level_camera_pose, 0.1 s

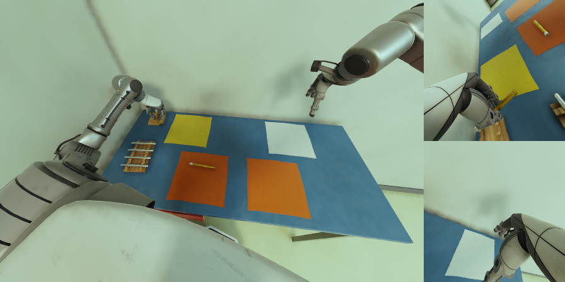R 367 327 434, 0 100 0, 41 0 91, 104, tips 9 -10 133, 25 112 135, 7 113 135, -11 113 131. L -312 556 601, -18 98 10, -96 -16 -23, 7, tips 16 -38 134, 25 -61 135, 6 -61 135, -11 -58 131. Base. Head 24 52. Camera 792, 0 79 61, 100 0 0
R592582358500600500541500591104t500500500i500500500m500500500r500500500 L422639400482598510404484477007t500500500i500500500m500500500r500500500 B500500500 E500500

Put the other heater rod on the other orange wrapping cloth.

R592582359500600500541500591104 L430639393482598509406486468000t500485495i499507498m500506497r500502499
